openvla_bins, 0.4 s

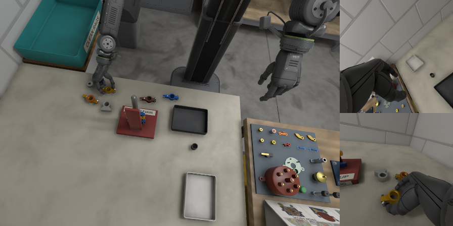R -288 -111 814, 24 69 68, -73 59 -34, 26, tips 13 12 104, 13 66 105, 5 36 62, -8 34 56, -18 33 50. L 254 -64 481, -11 39 91, 11 -91 40, 26, tips 12 -13 105, 13 -65 105, 5 -37 62, -9 -34 56, -18 -33 50. Base. Camera 748, 11 -39 -91

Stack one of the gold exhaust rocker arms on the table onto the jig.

128 128 128 128 128 128 25 128 139 128 128 117 128 128 128 128 128 128 128 128 128 128 128 128 128 128 128 128 81 128 128 128 128 128 128 128 128 128 128 128 128 128 128 128 128 128 128
